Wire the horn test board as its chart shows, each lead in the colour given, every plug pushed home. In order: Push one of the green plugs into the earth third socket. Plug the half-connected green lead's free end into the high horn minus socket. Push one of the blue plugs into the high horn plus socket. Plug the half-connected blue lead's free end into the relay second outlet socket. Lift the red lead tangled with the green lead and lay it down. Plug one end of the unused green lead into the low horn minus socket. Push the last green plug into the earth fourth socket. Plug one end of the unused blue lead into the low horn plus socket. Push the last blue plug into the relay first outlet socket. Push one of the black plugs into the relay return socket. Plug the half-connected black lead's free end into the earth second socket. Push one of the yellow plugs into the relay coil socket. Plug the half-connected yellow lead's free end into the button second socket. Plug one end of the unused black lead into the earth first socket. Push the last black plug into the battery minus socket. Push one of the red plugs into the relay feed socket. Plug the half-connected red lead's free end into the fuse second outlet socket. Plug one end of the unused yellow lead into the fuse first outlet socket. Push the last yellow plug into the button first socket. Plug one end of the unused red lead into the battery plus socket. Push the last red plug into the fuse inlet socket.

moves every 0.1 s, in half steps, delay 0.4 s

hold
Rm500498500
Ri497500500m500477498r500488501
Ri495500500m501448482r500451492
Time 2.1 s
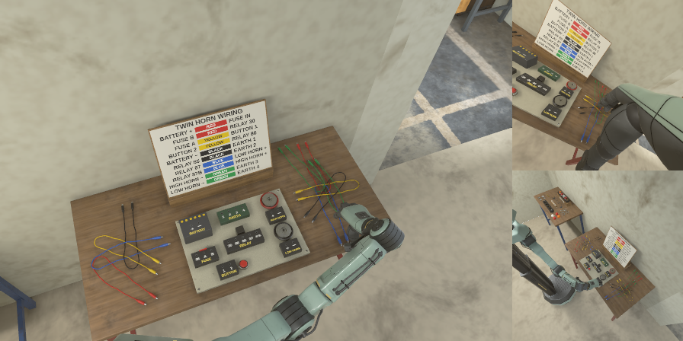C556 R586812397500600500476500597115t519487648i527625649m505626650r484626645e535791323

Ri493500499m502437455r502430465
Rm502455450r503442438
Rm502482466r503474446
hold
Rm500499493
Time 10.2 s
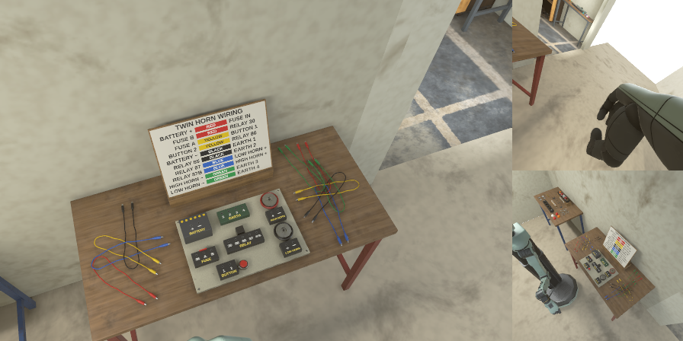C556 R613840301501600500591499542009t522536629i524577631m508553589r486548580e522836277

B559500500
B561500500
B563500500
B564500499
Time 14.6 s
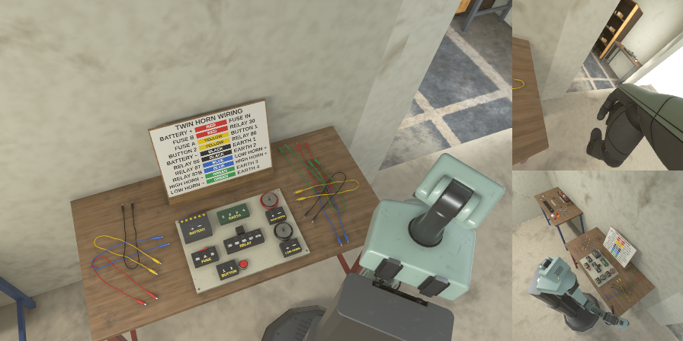C556 R671841442500600500548500588009t522536629i524577631m508553589r486548580e612836367

B500500566
B500500563
B500500561
B500500558
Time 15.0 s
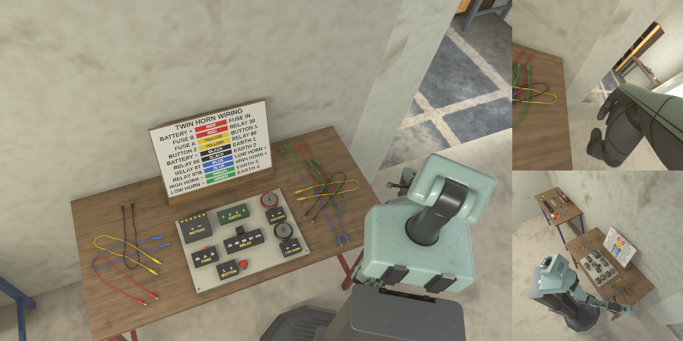C556 R646841457500600500528500596009t522536629i524577631m508553589r486548580e604836371

B500500554
B500500550
B500500546
B500500542
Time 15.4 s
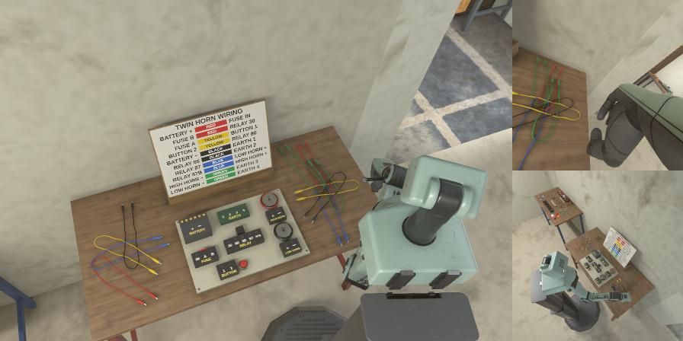C556 R621840465500600500509500600009t522536629i524577631m508553589r486548580e597836373

B500500537
B500500533
R502500499 B500500528
B500500522
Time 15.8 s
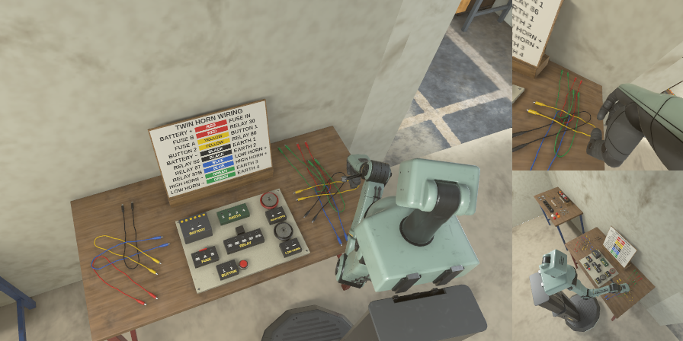C556 R601840468500600500494500600009t522536629i524577631m508553589r486548580e591836373

B500500516
R503500501 B500500511
B500500506
hold
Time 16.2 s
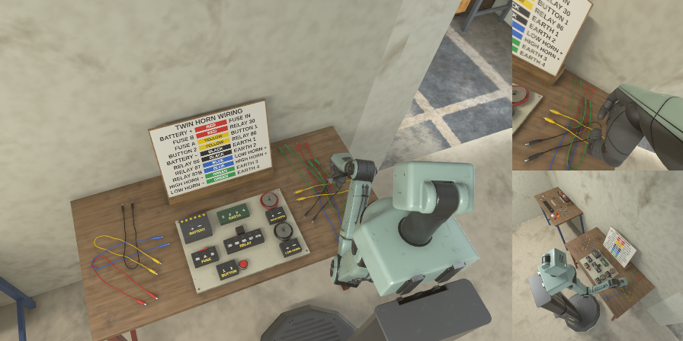C556 R588840469500600500485500599009t522536629i524577631m508553589r486548580e588836373

hold
R500502500
R505510502501506497500
R516522505501512493500
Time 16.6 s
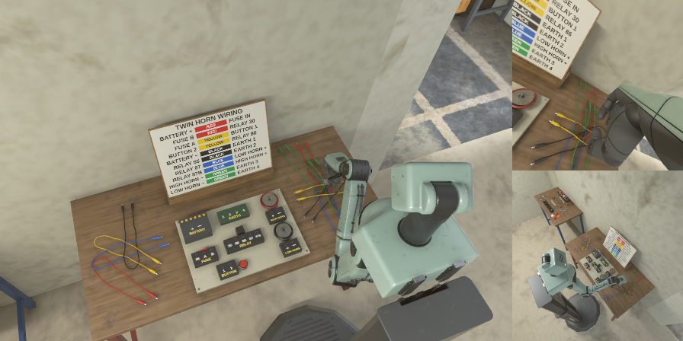C556 R585840469500600500482500598009t522536629i524577631m508553589r486548580e587836373

R528540510500520487500
R539558514502530481500
R548574518501538477500
R556584521500544473500
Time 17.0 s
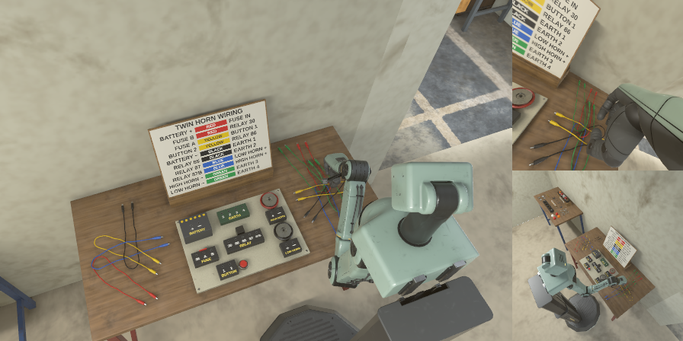C556 R587843469503600500486500599009t522536629i524577631m508553589r486548580e586837371

R558588522496546471500
R557588522494546471500
R554584522493544474500
R551578521492540475500
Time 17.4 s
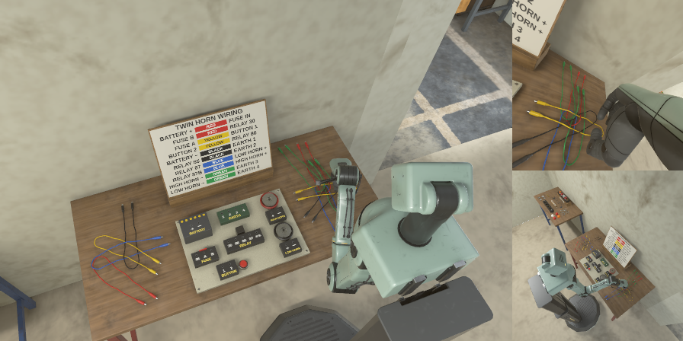C556 R598858473518598497514501599010t522536629i524577631m508553589r486548580e585837367

R549570520491536478500
R543566518490534480500
R532552515493528486500
R522534511494518489500
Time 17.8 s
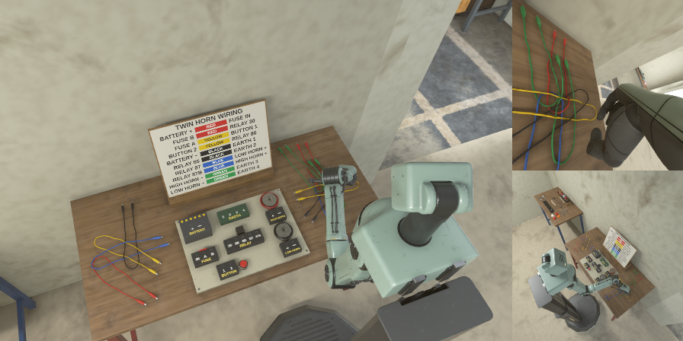C556 R610876477533593482545501589010t522536629i524577631m508553589r486548580e584836374

R515518503496510493500
R507506501
hold
hold
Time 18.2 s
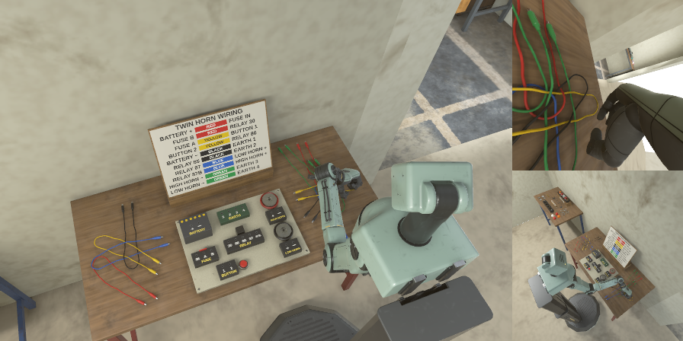C556 R618887480538587469563501578010t522536629i524577631m508553589r486548580e583833386

hold
hold
R491496505505500504500
R480490510509500509500
R465484520514500513500
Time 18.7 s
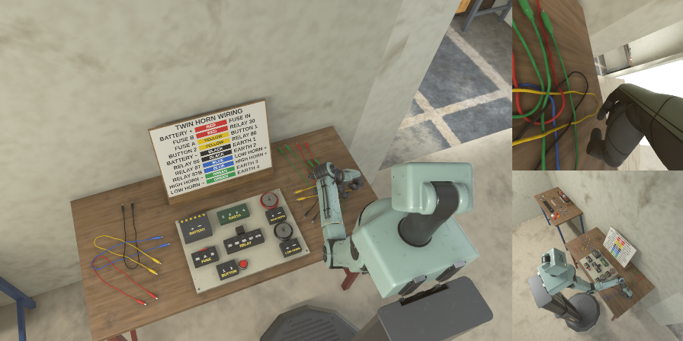C556 R619888480539586468564500577010t522536629i524577631m508553589r486548580e583832387

R450478530519500519500
R439472543525500526500
R430470552526498529500
R428470557526498529500
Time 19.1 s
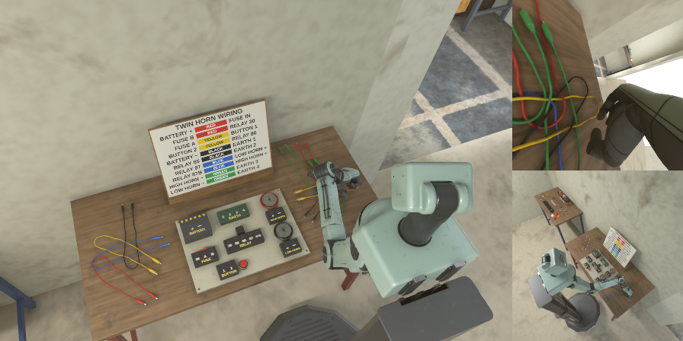C556 R614886483533590473564499577010t522536629i524577631m508553589r486548580e583833386

R430472561525498527500
R431472567525498526500
R432474569523498522500
R434478573522498520500
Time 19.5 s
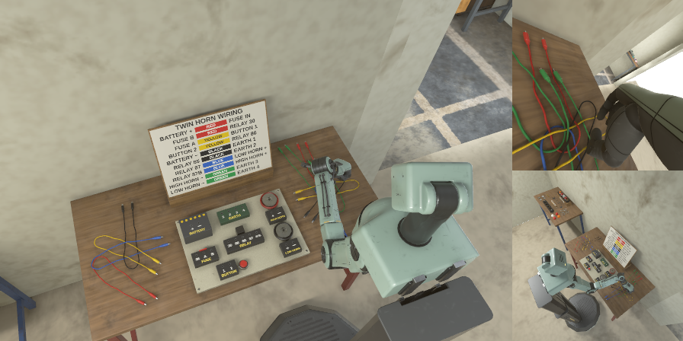C556 R599881494514599491564498577010t522536629i524577631m508553589r486548580e581832387

R437480573520498521500
R439480574520500521500
R439480577519498519500
R439480577518498518500
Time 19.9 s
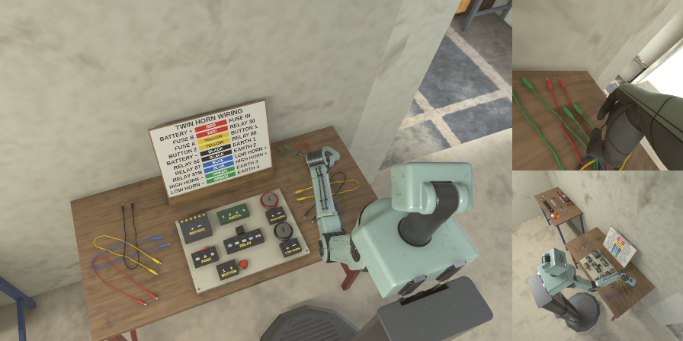C556 R583875510497600508563495577010t522536629i524577631m508553589r486548580e579829394

R442482575518498518500
R452486568515498515500
R460488557513498511500
R471490540509500509500
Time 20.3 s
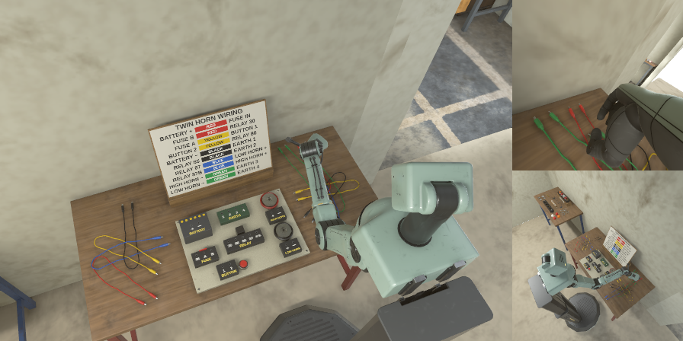C556 R568870527482596521563494577010t522536629i524577631m508553589r486548580e576824404

R482494525505500506500
hold
R499500503
hold
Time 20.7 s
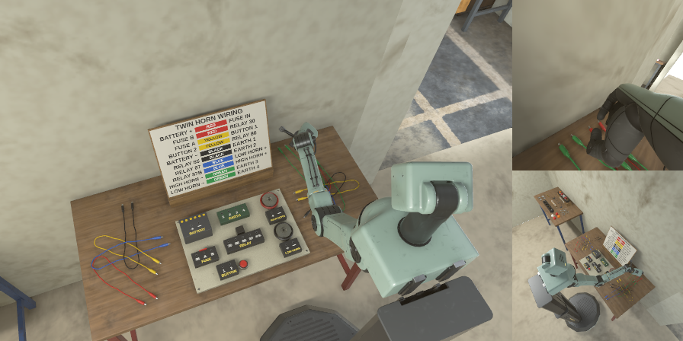C556 R559868540473592529563494577010t522536629i524577631m508553589r486548580e573818412

hold
hold
R500510500e499512498
R500526500e499528498
R500542500e499540498
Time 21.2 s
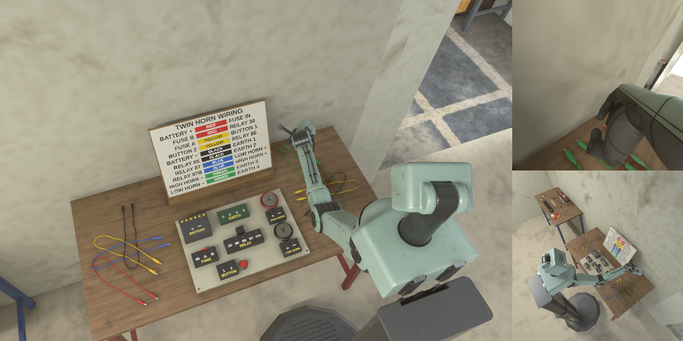C556 R558867541472591530563493577010t522536629i524577631m508553589r486548580e573817413

R500550500e499544498
R500552500e500544500
R500546500e500544500
R500534500e499544498
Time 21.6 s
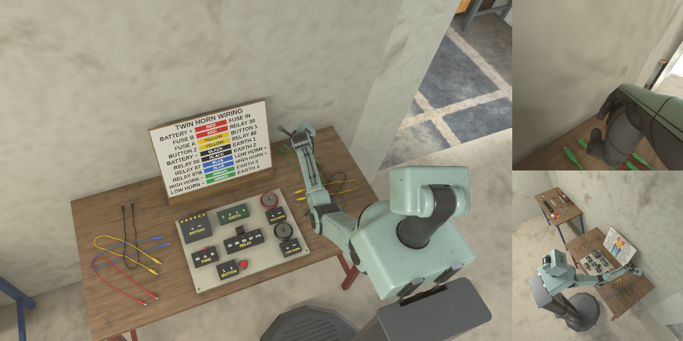C556 R558873541472591530563493577010t522536629i524577631m508553589r486548580e573822413

R500516500e499530498
hold
R500498500
hold
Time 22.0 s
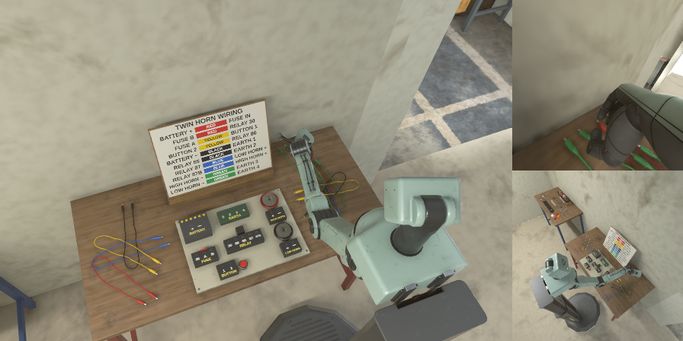C556 R558883541472591530563493577010t522536629i524577631m508553589r486548580e573832413

hold
R500506500
R500512500
R500520500502500499500
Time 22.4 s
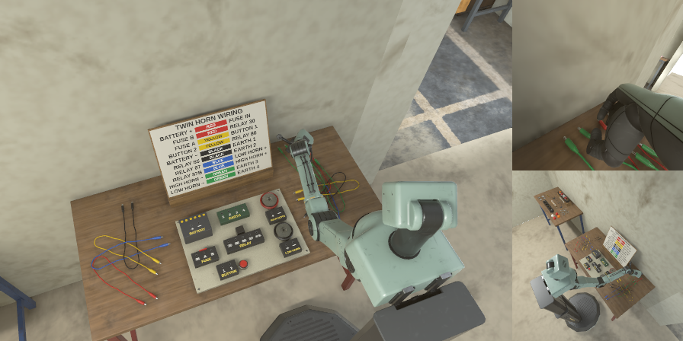C556 R558883541472591530563493578010t522536629i524577631m508553589r486548580e573833413

R500524500
R499522498
R500514500
hold
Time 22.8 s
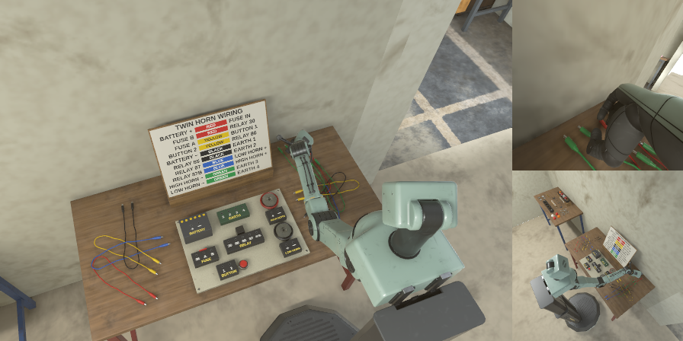C556 R558885542473591531563493577010t522536629i524577631m508553589r486548580e573833413

hold
R500500500
hold
hold
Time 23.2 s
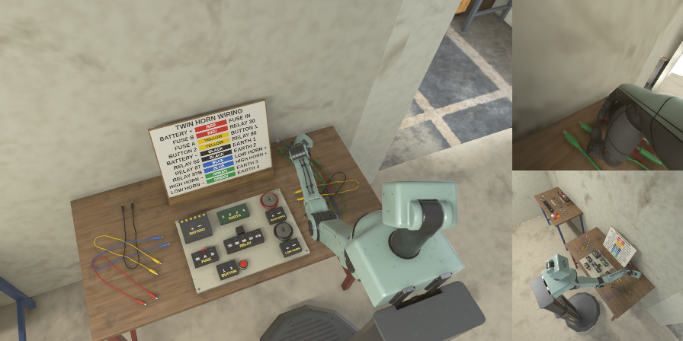C556 R558889541473591531563493577010t522536629i524577631m508553589r486548580e573833413

hold
R496504502
R492510506
R488518508
R488522511500502500500
R488522508
R493520504
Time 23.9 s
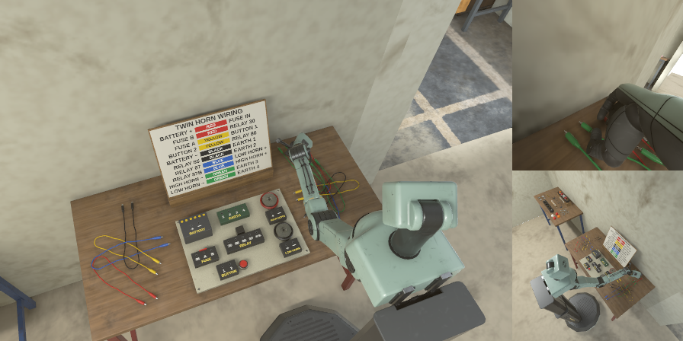C556 R557890542473591531563493577010t522536629i524577631m508553589r486548580e572832414

R498514501
R500512500
hold
hold
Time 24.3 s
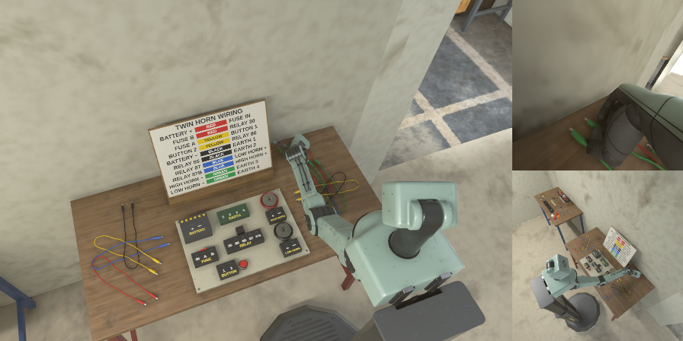C556 R555895544473591531563493577009t522536628i524577631m508553589r486548580e571830417

Rt499501501i500498500
Rt499504501i500495500
Ri500495500
Ri501495500
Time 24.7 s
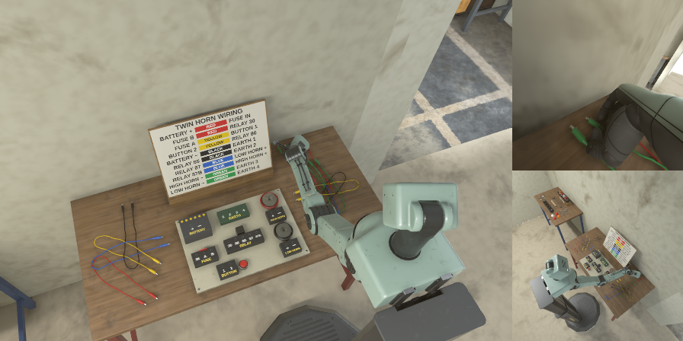C556 R555895544472591531563493577009t523536628i524577631m508553589r486548580e571829418

Ri501495500
Ri501495500
Rt499502501i500495500
Rt499503501i500495500
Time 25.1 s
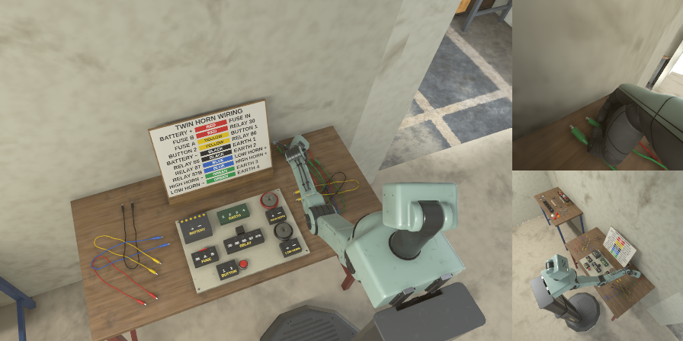C556 R554895544472591531563493577004t523539628i524572631m508553589r486548580e571829418

Rt499504500i500497499
Rt500502499r500500499
Rt500504498i501495497m500500497r500500497
Rt500506498i501493496m500500496r500500496
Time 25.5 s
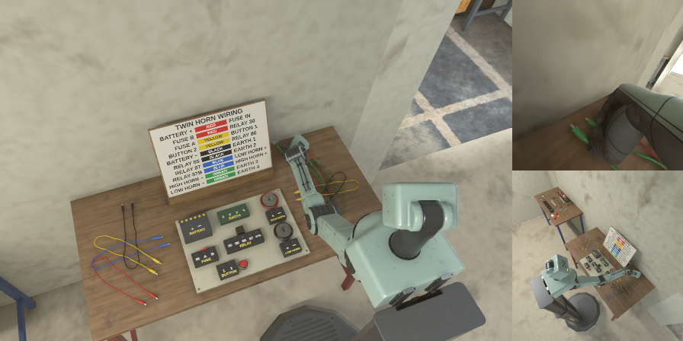C556 R554895544472591531563493577000t523540629i525566632m508553589r486548580e571829418

Rm500500496r500500496
R502506499m500500496r500500497
R502504499m500500496r500500497
Ri501494497m500500496r500501497
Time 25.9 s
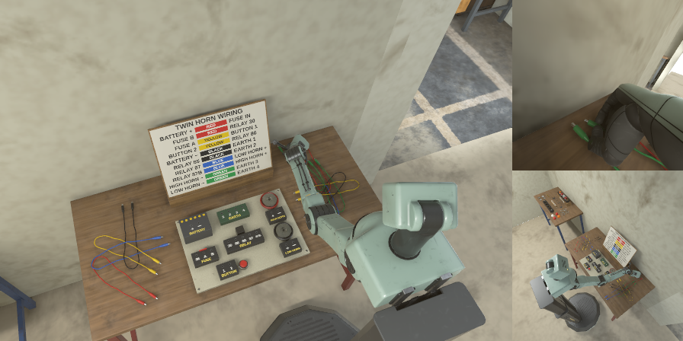C556 R554895544472591531563493577000t523541628i525564631m508553587r486548577e571829418

R502504499
R502498499m500500496r500501497
R502490499
R500480500i501494497m500500497r500501497
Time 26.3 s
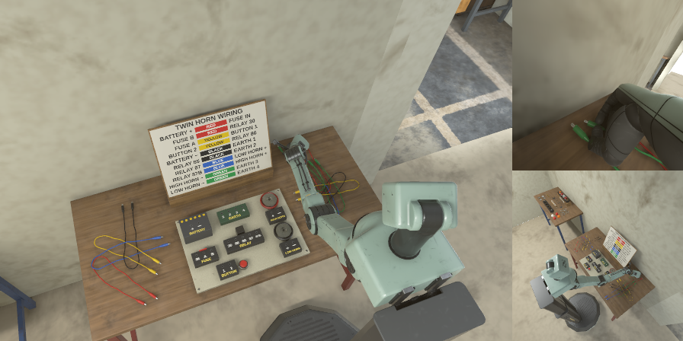C556 R554895544473591531564493577000t523541628i525564631m508553582r486549573e571829418

R497474499t501504499i501496498m500501498
R497470499t501503499m500501500r500501500
R500470500m500500502
R501474502t500503499m500500503r500500502
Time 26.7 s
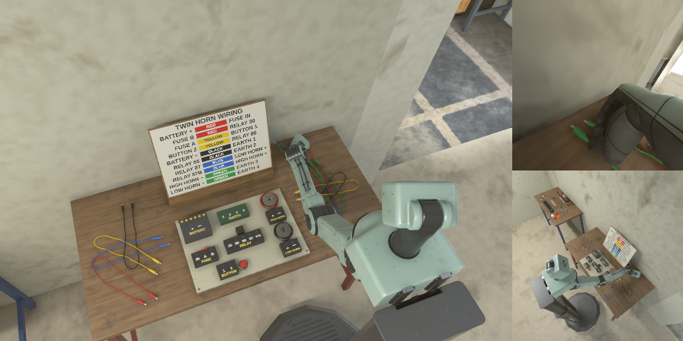C556 R555893544473591531564493577000t522542628i525564631m508553578r486550570e571830417

R500484500
R500492500
hold
hold
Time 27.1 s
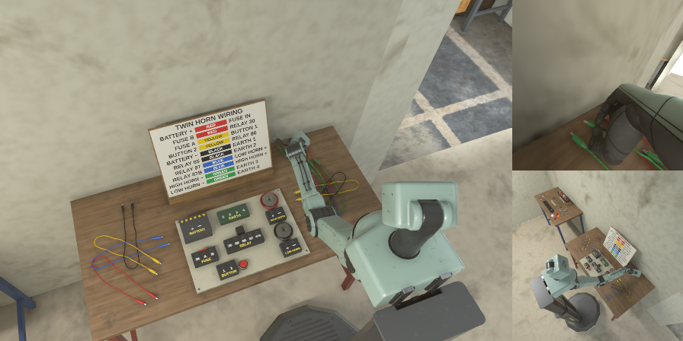C556 R555887544473591531564493577000t522541628i525564631m508553579r486551570e571831416

hold
R502500499
hold
Rt501504499m500499501r500499501
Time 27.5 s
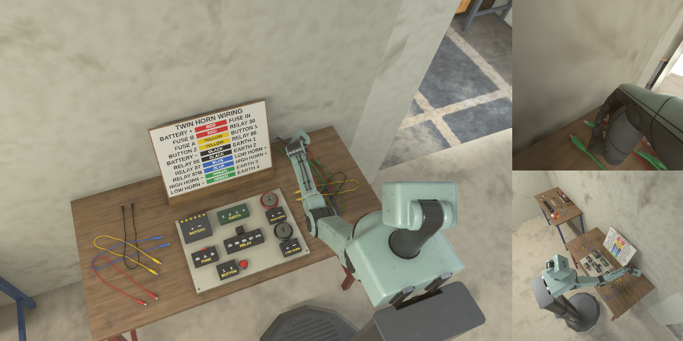C556 R554886544473591531563493577000t522541628i525564631m508554580r486551571e571831416

R503492496503500505500t501505498i501495497m500500499r500500499
R508480489507498510500m500500498
R513462477515498517500m500501497r500501497
R520444469522498525500
R524432460527496531500i501494497m500500498
